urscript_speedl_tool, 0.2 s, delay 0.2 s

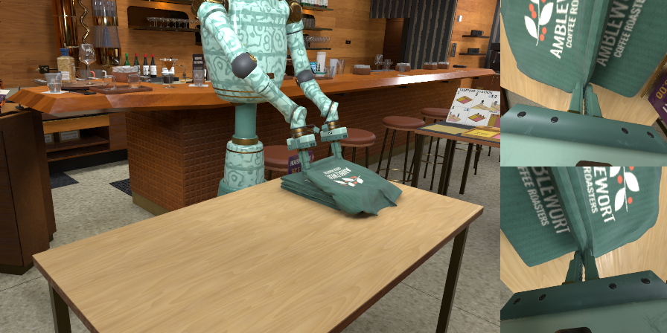R 235 469 1526, 22 95 -24, 66 -32 -68, 6. L 398 470 1694, 21 95 -22, -66 31 68, 5. Base. Camera 597, 1 30 95, 100 -3 0

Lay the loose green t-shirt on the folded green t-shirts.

speedl(in_tool([0.000, -0.055, 0.015, 0.15, 0.00, 0.00]), a=5) # right
rq_move(246) # right
speedl(in_tool([0.000, 0.055, 0.015, -0.13, 0.00, 0.00]), a=5) # left
rq_move(245) # left
set_base([0.000, 0.000, 0.00])
